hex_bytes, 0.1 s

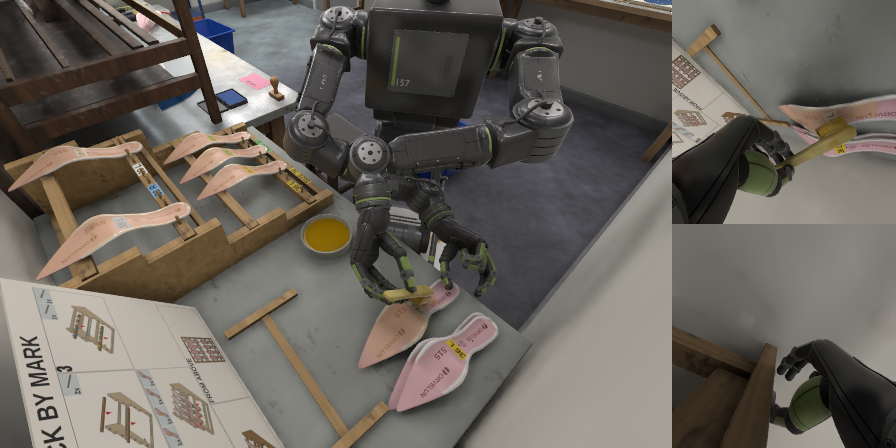R 247 573 344, -25 21 -94, 96 -7 -27, 40, tips 15 20 124, 24 75 125, 6 74 125, -10 40 66, -21 39 60. L 107 463 274, 60 20 -78, 65 -68 33, 4, tips 14 -41 123, 22 -58 126, 4 -61 125, -14 -60 122, -28 -65 110. Base. Camera 1387, -1 75 67, 100 1 0

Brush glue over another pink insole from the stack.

80280580080080080095A8008008008008008008008008008008008008008008008A785C84D800800800FFF800800800800800800800800800800800800800800800800800800
